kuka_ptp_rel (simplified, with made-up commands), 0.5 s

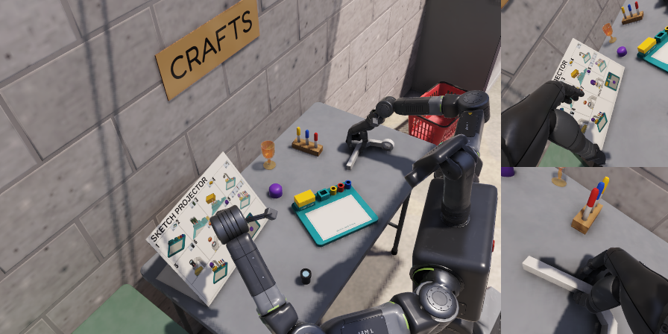R joints 58 97 -66 94 111 -43 -4, 420 -525 19, -9 26 -96, 99 -5 -11, 16, tips 15 30 125, 24 60 126, 6 61 126, -10 40 66, -21 39 60. L joints 110 45 -64 78 100 -89 -13, 564 228 313, 0 0 -100, -64 77 0, 96, tips 15 12 123, 21 -106 124, 4 -106 125, -13 -107 122, -28 -104 102. Torso joints 188. Base. Camera 142 800 1277, 37 -61 -70, -90 -42 -10

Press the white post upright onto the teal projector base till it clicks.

R: GRIP(0.1)
R: SET_thumb({thumb_x 4.2, thumb_y 27.4, thumb_z -12.3})
R: SET_index({index_x -2.6, index_y -11.6, index_z -6.0})
R: SET_middle({middle_x -1.0, middle_y -11.9, middle_z -6.6})
R: SET_ring({ring_x 0.0, ring_y 0.0, ring_z -5.7})
R: SET_little({little_x 0.2, little_y -0.2, little_z -2.7})
